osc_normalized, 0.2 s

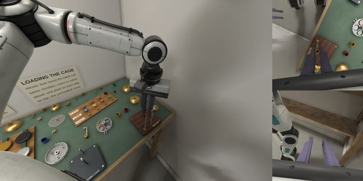R 243 -161 702, 13 88 -46, 99 -14 0, 30. L 412 83 1023, 0 0 -100, -7 100 0, 14. Base. Camera 150 31 1362, 72 28 -64, 36 -93 0

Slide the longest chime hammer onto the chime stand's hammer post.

[0.000, 0.000, 0.000, 0.000, 0.000, 0.000, 0.53, 0.000, 0.000, -0.239, -0.001, 0.001, -0.013, 1.00, 0.000, 0.000, 0.000]
